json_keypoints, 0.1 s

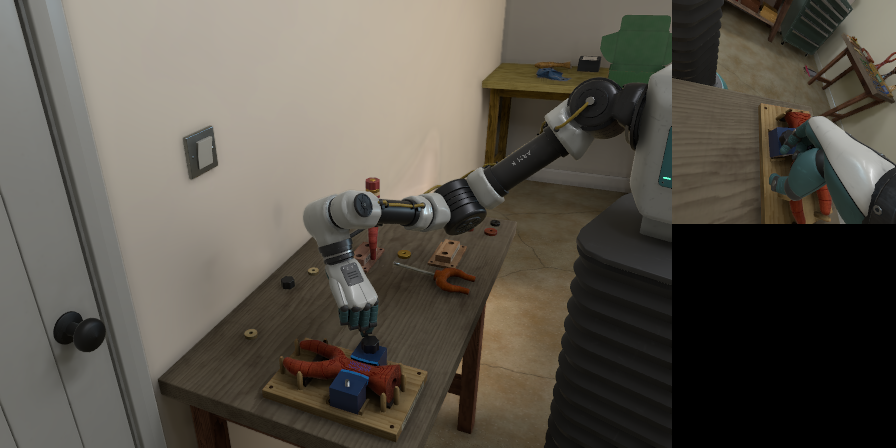R 459 -411 89, -2 -12 -99, 24 96 -12, 21, tips 15 19 124, 15 66 124, 7 43 74, -10 41 66, -21 39 60. Base. Camera 1110 208 755, -62 -64 -44, -70 71 -4
{"arm": {"points": [461.6, -396.5, 208.0, 453.7, -430.2, 91.3, 463.6, -391.2, 86.4], "thumb": [14.8, 18.8, 124.0], "index": [15.2, 65.6, 123.8], "middle": [6.6, 43.1, 73.8], "ring": [-10.0, 40.6, 65.9], "little": [-21.4, 38.7, 59.6]}, "base": [0.0, 0.0, 0.000]}

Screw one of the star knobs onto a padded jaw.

{"arm": {"points": [446.4, -377.6, 206.7, 439.5, -414.2, 90.3, 448.7, -369.3, 84.8], "thumb": [14.9, 18.7, 124.0], "index": [15.2, 77.6, 125.8], "middle": [6.6, 43.2, 74.0], "ring": [-10.0, 40.7, 65.8], "little": [-21.2, 38.6, 59.6]}, "base": [0.0, 0.3, 0.000]}
